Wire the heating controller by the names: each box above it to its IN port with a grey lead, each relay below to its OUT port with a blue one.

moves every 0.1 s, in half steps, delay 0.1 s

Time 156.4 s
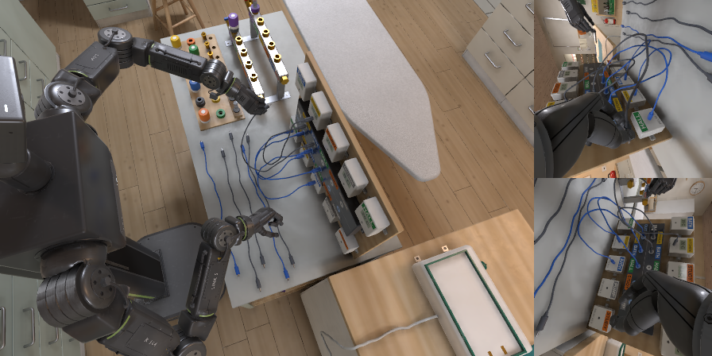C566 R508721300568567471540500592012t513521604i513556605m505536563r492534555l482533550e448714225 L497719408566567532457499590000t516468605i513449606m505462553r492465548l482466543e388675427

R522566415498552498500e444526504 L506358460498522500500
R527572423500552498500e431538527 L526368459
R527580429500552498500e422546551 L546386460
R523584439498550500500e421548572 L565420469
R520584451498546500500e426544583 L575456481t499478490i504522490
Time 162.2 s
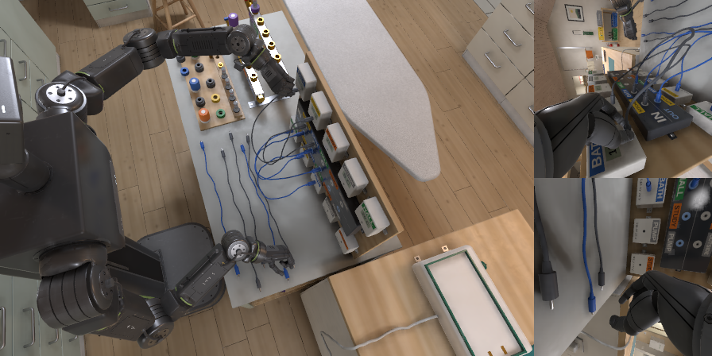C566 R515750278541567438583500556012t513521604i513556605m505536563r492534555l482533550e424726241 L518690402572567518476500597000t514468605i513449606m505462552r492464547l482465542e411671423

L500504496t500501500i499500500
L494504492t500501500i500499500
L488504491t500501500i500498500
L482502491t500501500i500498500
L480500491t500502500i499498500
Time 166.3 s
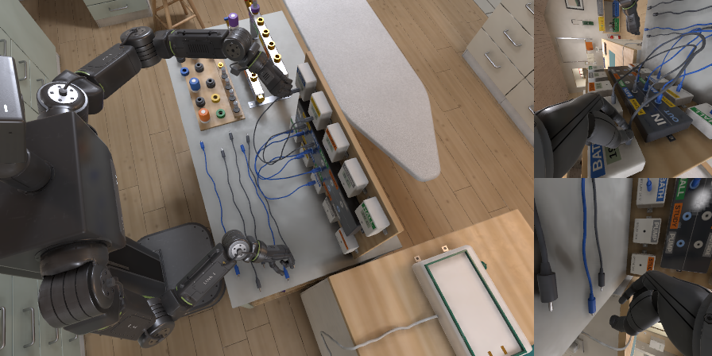C566 R516750278541567438583500556012t513521604i513556605m505536563r492534555l482533550e424726241 L517690400570567523468501595000t514467605i514454605m506462553r491464547l482465543e408671424

Lt500492497i501507497m500501502r500501502l500501502
hold
Lm500501503r500501503l501501502
L494500496t501493498i501506498m500500502
Lt500500499i500500499m500499503r500500503l500501503
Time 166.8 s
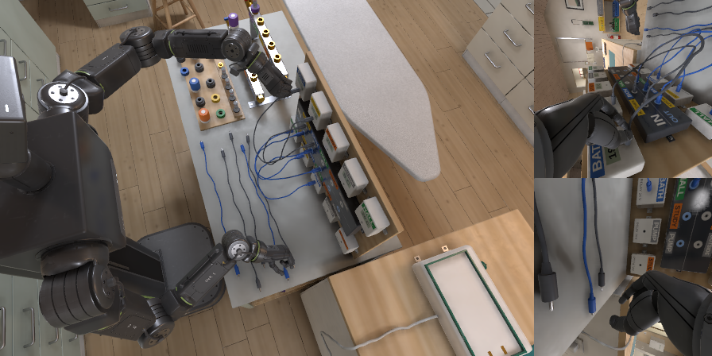C566 R516750278541567438583500556012t513521604i513556605m505536563r492534555l482533550e424726241 L516690400570567523468501595000t512467604i514454605m506463555r492465550l482466545e408671424

L488494497t500508500i499493500m500500504r500500503l500501503
L480486495t501510500i499490500r500500503
L466474494t501510500i499490500
L451464488i499495500m500500502r500500502l500500501
L429458487t500502500i500498500l500500501e441468525
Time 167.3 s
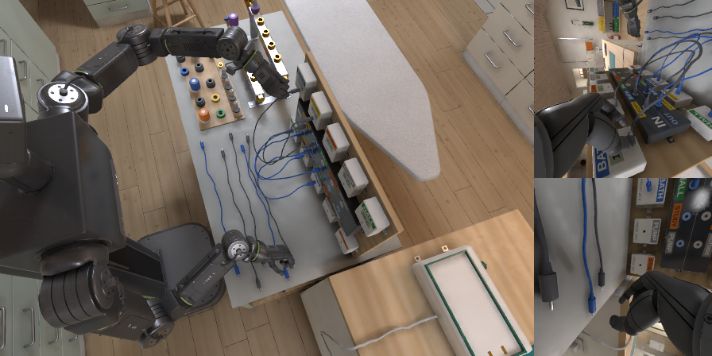C566 R515750278541567438583500556012t513521604i513556605m505536563r492534555l482533550e424726241 L513688400570567523468501595011t513477604i513444605m506463560r492465553l482467548e406670425

L405458484l500500501
L387476483500500500500m499500501r500501501l501500501
L377508479500498500500
L383542479500488500500m500500501
L397564477500474502500
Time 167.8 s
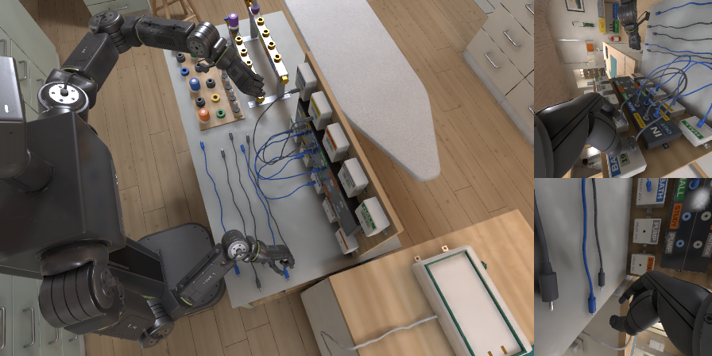C566 R515750278541567438583500556012t513521604i513556605m505536563r492534555l482533550e424726241 L493684397570567525467500594013t513478604i513443605m505463562r492466555l482467549e389664430

L413578476500462502500
L423584473500454502500
L431586473500452500500
L437586475500450500500
L447586482500450498500
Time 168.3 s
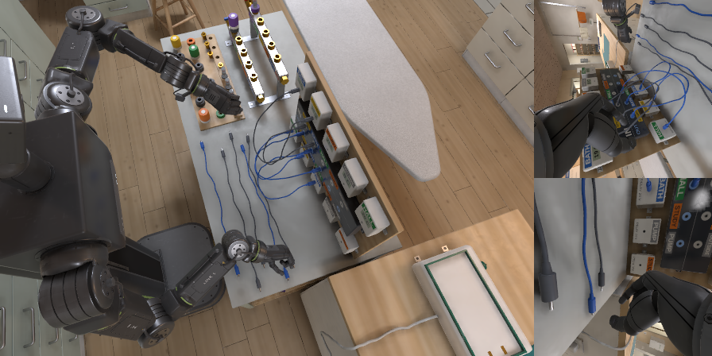C566 R516750278541567438583500556012t513521604i513556605m505536563r492534555l482533550e424726241 L476701393560567543442499581013t513478604i513443605m506463562r492466555l483467550e374661430

L459586488500450498500
L464588494500450498500
L458592494500448498500
L450594498500448498500
L444598506502448500500
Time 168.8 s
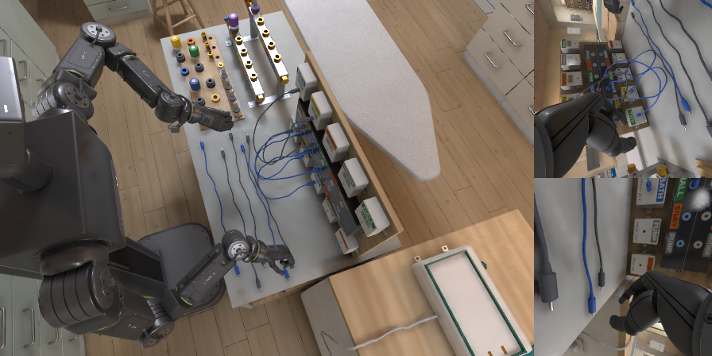C566 R516750278541567438583500556012t513521604i513556605m505536563r492534555l482533550e424726241 L466720392542567561417500556013t513478604i513443605m506463562r492466555l483467550e375672428

L465594518502450500500
L503586526502450500500
L543574524502450500500e560590453
L576558509502450500500e577610431
L588548488500454500500e556656373
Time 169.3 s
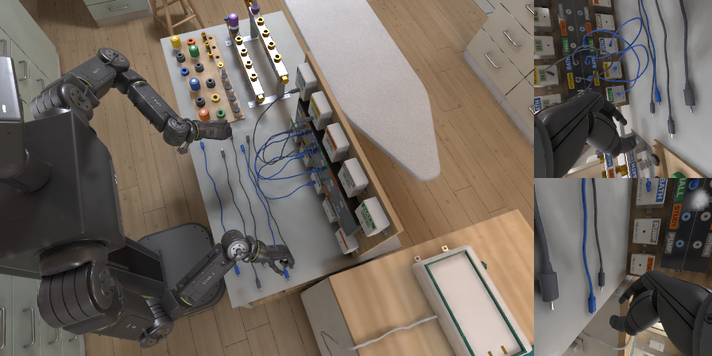C566 R515750278541567438583500556012t513521604i513556605m505536563r492534555l482533550e424726241 L464738397518567572403500524013t513478604i513443605m506463562r492466555l483467550e378689421

L577548469500456500500e530678320
L550554462500460502500e511658305
L526552461500470502500e509608335
L513540467502480502500e509562385
L507524478e507530436
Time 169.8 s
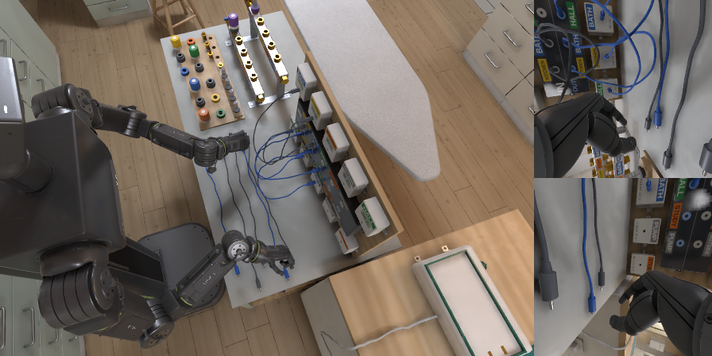C566 R515750278541567438583500556012t513521604i513556605m505536563r492534555l482533550e424726241 L476748391497567574400500496013t513478604i513443605m506463562r492466555l483467550e386718392

hold
hold
hold
hold
R498508498500510500500 L502508500500492498500e505510474
R498518500502518500500 L504518500500482498500e510518448
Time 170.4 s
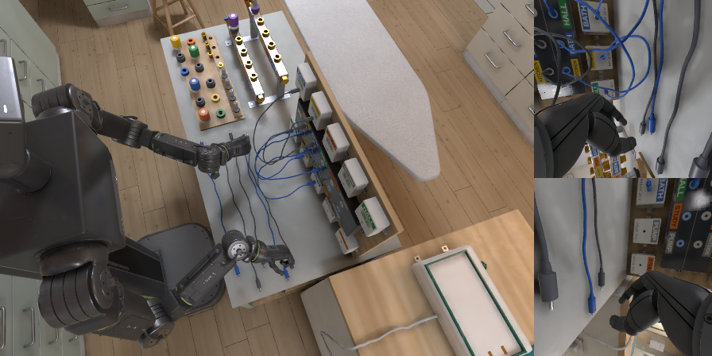C566 R516750278541567438583500556012t513521604i513556605m505536563r492534555l482533550e424726241 L477750389495567574400499493013t513478604i513443605m506463562r492466555l483467550e387722384

R500528500502526500500 L504526500500472498500e517524427
R500532500500530500500 L504530500500468500500e520522419
R500530500500530500500 L502530500500468500500e522518419
R500528500500528498500 L502528500500472500500e523512425
R498530500500520498500 L500530500500480500500e517508439
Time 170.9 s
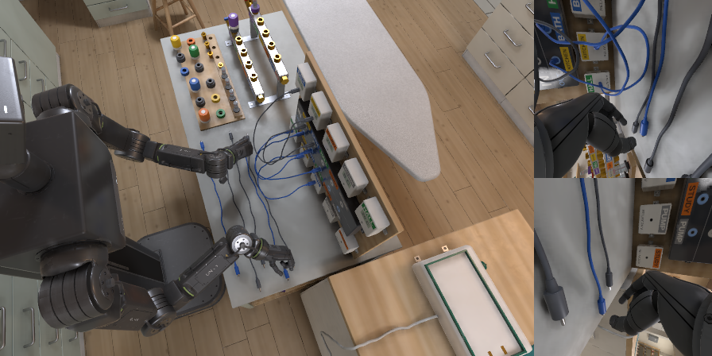C566 R515755278530567432591500541012t513521604i513556605m505536563r492534555l482533550e424727248 L478755389483567572403500477013t513478604i513443605m506463562r492466555l483467550e390726371

R498530500500514500500 L500530500500486500500e512504453
R498530500 L500530500e506502466
R498526500 L498526498e503502474
L498518498
hold
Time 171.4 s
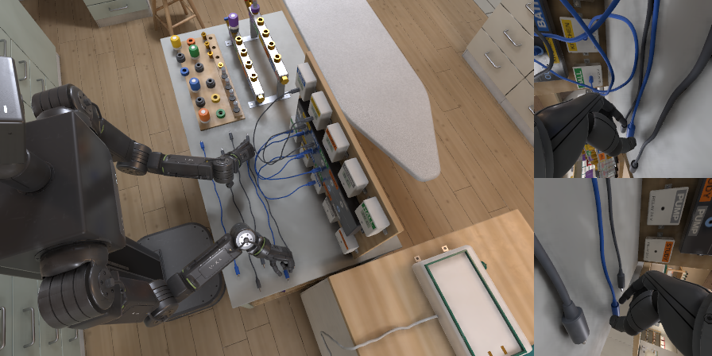C566 R515761278524567430595500532012t513521604i513556605m505536563r492534555l482533550e425727253 L478761389475567570406500467013t513478604i513443605m506463562r492466555l483467550e392727361

R498502500
Rt500501501 Li500501500
Lt500497500i500503500
Lt501493498i501507498m500500498r500500498l500499499
Rt501505500i501494500 Lt501491498i501508498m500500497l500500498
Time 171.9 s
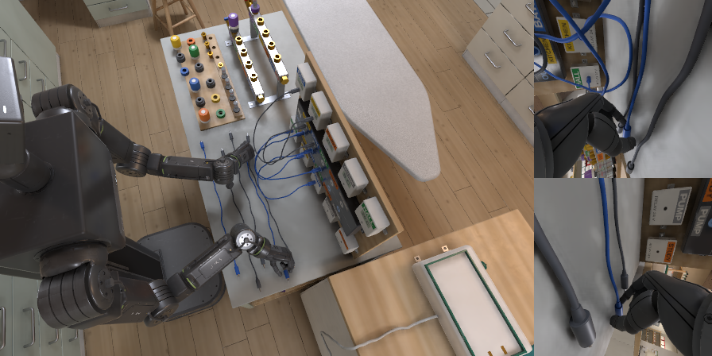C566 R515762278524567430595500532012t512522605i512557605m505536563r492534555l482533550e425727253 L478762389475567570406500467011t512477604i513444605m506463562r492466555l483467550e392727360

R498500498498500498500t501507500 L500500500502500500500t501492498i501508498r500500497
Ri501494500 Lm500500497l500500498
R498502498500500500500t501506500i501493500 L500500500500500500500r500500498l501500498
Rt501506500i501493500 Lt501495499i501504499m500500497r500500498
R498502498500500500500t500506499i501492499 L498500500502500500500i501505499r500500498l500500498
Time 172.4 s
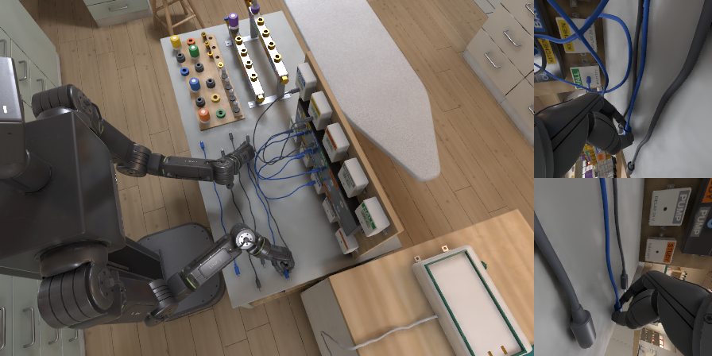C566 R515762278524566429595499532003t512528605i513552607m505536563r492534555l482533550e425727253 L478762389475567570406500467003t513471603i513449604m506463558r492466552l483467547e392727360

Rt501508497i502489496m500500499l500500499 L498500500502500500500m500500497r500500498
R498502498500500500500t502516494i503482493m500500497r500500498l501500498 L498500500500500500500t501493498i501507498r500500498l500500498
R498498498502500502500t503522490i505476489 L498492500t501490497i501509497m500500498r500499498l500499498
R496488498m500500497r500500498l501500498 L496480498t501488496i501511496m500499498
R494476498502496502500i505476489m500500497r500500498l501500498 L492462496498504498500t501491497i501509497
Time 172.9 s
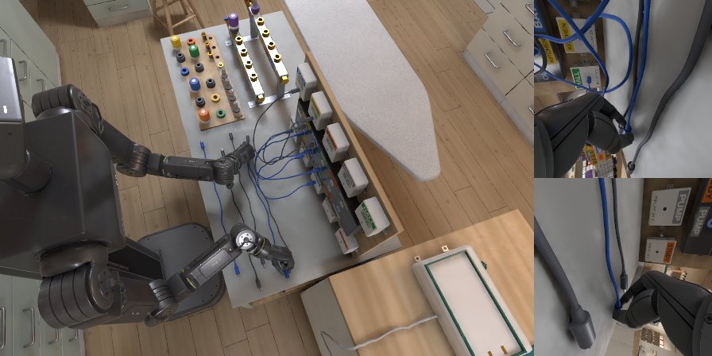C566 R515762278524567430595499532000t512531604i513550606m505536560r492534553l482533548e425727253 L478762389475567570406500467002t513471603i513450604m506463554r492466549l482466544e392727360

R492464498500488500500t502518493i504479491r500500498 L486446493498512498500t500496499i501505499r499499499l500499499
R486456497500478500500t501512496i502485495m500500497r500500498l500500498 L471440485498522500500
R478450495500468500500t501510497i502488496r500500498l500500498 L451442474500532500500
R464450492500462500500t501511497m500500497r500500498 L436452459500540500500t501493498i501507497r500499499
R450456490500456500500r500500498l500500498 L427462443500544500500t501491497i501509497
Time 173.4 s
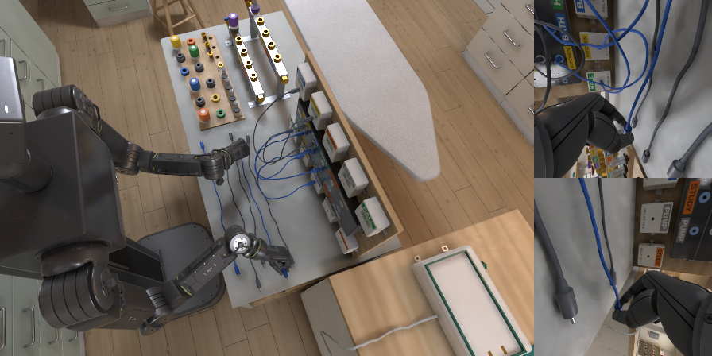C566 R513755277532567434590500544001t512530605i513550606m506537556r492534550l482533546e423727248 L473752386485568572402500479003t513471603i513449605m506462553r491465547l482465543e385728362

R436466491500454500500t502514495i503486495m500500498r500500498 L435466427500546500500t501488496i502511496e404492500
R430474493500452500500t502516494i503484494m500501498l500501499 L458460416500548500500t501486495i502512495e429492489
R434472499500452500500t502518493i503482493r500501498l500501499 L484456409500548500500t502485494i503514494
R446462506500452502500t502519492i502480491 L506452406500548500500t502484494i503515494
R463450514500452502500t503521491i503478490l500501499 L520458405500548502500t502483494i502516494
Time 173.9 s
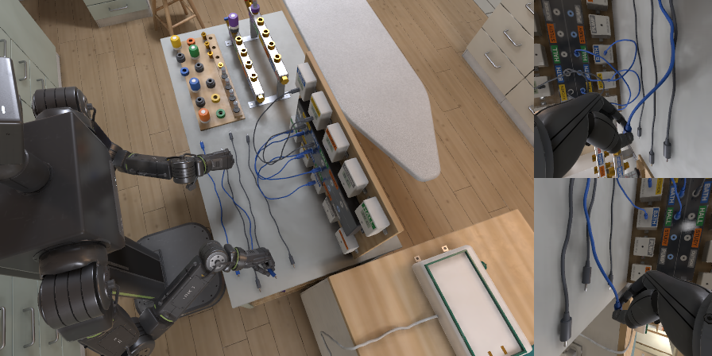C566 R501748277552567448571500570001t512530605i515550606m506537553r492535548l482534544e414724229 L465744371509568573401500512002t513470603i515450604m506462553r491464547l482465543e368726363

R481442521500452502500t503522491i501477489r499501499 L528464405500548502500
R495438526500452500500t507521491i500477489 L530470403500548500500
R507436528500452500500i503477490 L532476401498548500500
R515440529500452500500 L534480400498550500500i503517493
R523442531500452502500 L536484400498550500500e555502522
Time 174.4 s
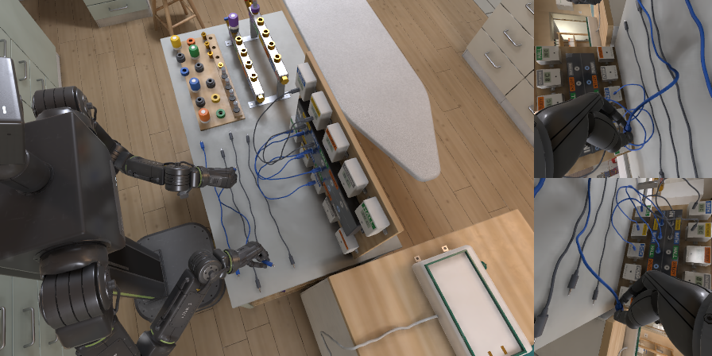C566 R499736282566568468543500590000t510531604i513550606m506538553r491536547l482535543e420717214 L471737351532568566410499544001t512470603i513450604m506462553r491464547l482465543e372727363

R531448533502452502500 L536488400498550500500e559500523
R538452534502452502500 L536492402498548500500e563498519
R544456534502452500500 L540494404498548500500e564498509
R548460534502452500500 L544494406498550500500
R552464534500452500500 L554496412498550500500
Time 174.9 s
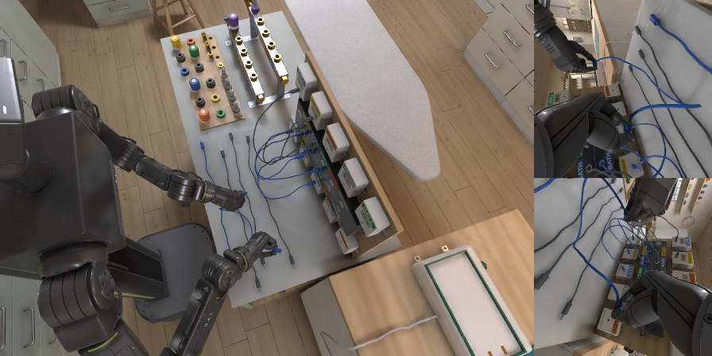C566 R505727289572568489514500599001t514530605i513550606m506537553r491536547l482535543e437706206 L479735332551568553428499569001t512470604i513450604m506462553r491464547l482465543e384727366

R554466534500452502500 L564498419498550500500
R558470533502452502500 L577504437498550500500
R560472533502452502500 L590508458498550500500
R564474535502460500500t501522491r500501500 L603512485498542500500
R570476541502474498500 L619516509498528500500
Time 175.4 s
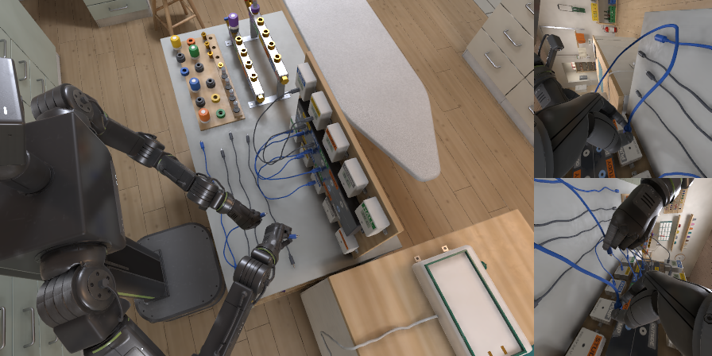C566 R516721297571569514480500598001t515530605i513550606m506537553r491536547l482535543e455694204 L493735315566568532456499590001t512470604i513450604m506462553r491464547l482465543e401724369

R572482547502486500500 L627522522498516500500
R574490551 L633528528
R572498551 L631534526
R570504549 L625538522498500500500
R562510543500500498500 L613538519
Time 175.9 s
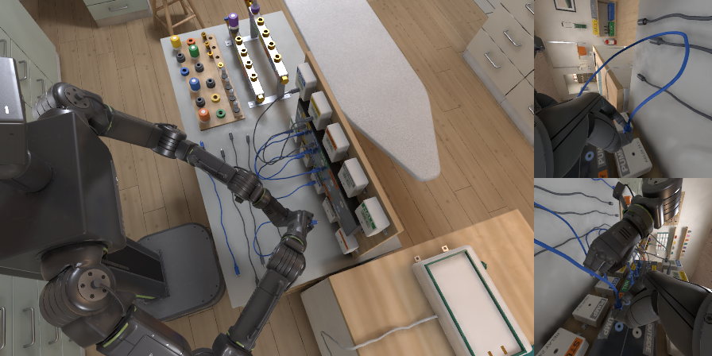C566 R533719307568569523468499595001t514530605i513550606m506537553r491536547l482535543e466693215 L521741318569569523469499595001t512470604i513450604m506462553r491464547l482465543e421715372

R554514538 L599534518
R541514530 L581526516
R529514525 L561520515
R519508517t500522491 L541512512
Rt499516494i503483493 L520504509t504483493
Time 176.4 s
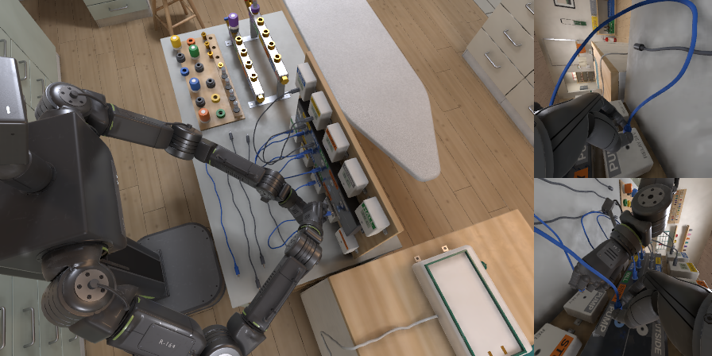C566 R542721313569569523468500595001t514530605i513550606m506537553r491536547l482535543e472694226 L539748320569569523469500595001t512470604i513450604m506462553r491464547l482465543e436705365

R502500504t499510497i502488496 Lt503486495i502514495
Lt502492497i501508497
Rt500511497 L498498502t501494498i501506498
Rt501512496
Lt501494498
